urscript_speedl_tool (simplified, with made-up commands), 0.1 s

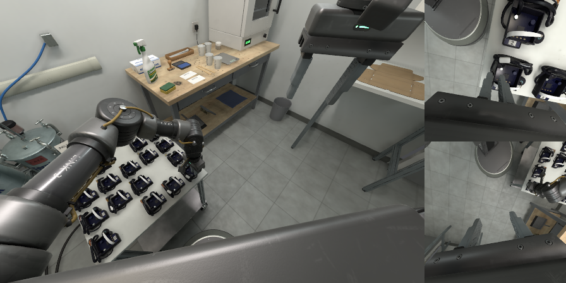R 189 154 240, 0 100 0, -96 0 27, 62. L -94 682 347, -6 100 -7, -72 0 70, 14. Base. Head -9 51. Camera 1463, 0 78 63, 100 0 0

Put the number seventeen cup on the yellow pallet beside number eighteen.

right: speedl(in_tool([0.000, 0.000, 0.000, 0.00, 0.00, 0.00]), a=5)
right: rq_move(112)
left: speedl(in_tool([-0.009, 0.002, 0.077, 0.00, 0.00, 0.00]), a=5)
left: rq_move(222)
set_base([0.000, 0.000, 0.00])
set_head([0.00, 0.00])
